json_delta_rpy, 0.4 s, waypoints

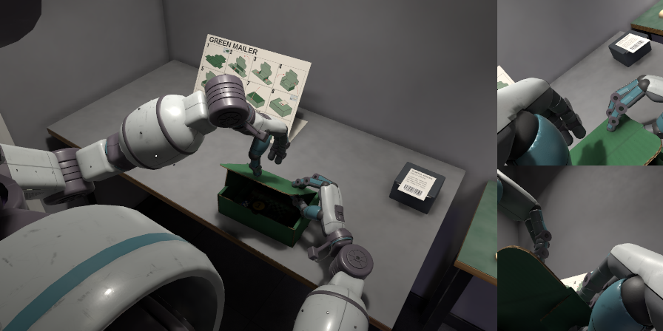R 688 -27 132, 27 90 -33, 70 5 71, 9, tips 21 39 152, 32 67 154, 5 69 155. L 631 41 230, -1 -1 -100, -99 12 1, 50, tips 22 -23 153, 30 -93 155, 6 -94 155. Base. Camera -34 -365 900, 62 43 -66, 58 -81 2

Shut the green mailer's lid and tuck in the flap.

{"right": {"position": {"x": -3.1, "y": -35.9, "z": -4.8}, "rotation": {"roll": -0.4, "pitch": 4.0, "yaw": -0.1}, "grip": 0.33, "thumb": {"thumb_x": 0.2, "thumb_y": -17.0, "thumb_z": 0.7}, "index": {"index_x": -0.8, "index_y": 22.5, "index_z": -0.3}, "middle": {"middle_x": 1.1, "middle_y": 15.8, "middle_z": -1.2}}, "left": {"position": {"x": 0.0, "y": 0.4, "z": -0.2}, "grip": 0.41, "thumb": {"thumb_x": -0.1, "thumb_y": -0.2, "thumb_z": 0.0}, "index": {"index_x": 0.0, "index_y": -0.1, "index_z": 0.0}, "middle": {"middle_x": 0.0, "middle_y": -0.1, "middle_z": 0.0}}, "base": {"forward": -0.1, "left": 0.0, "turn_left": 0.0}}
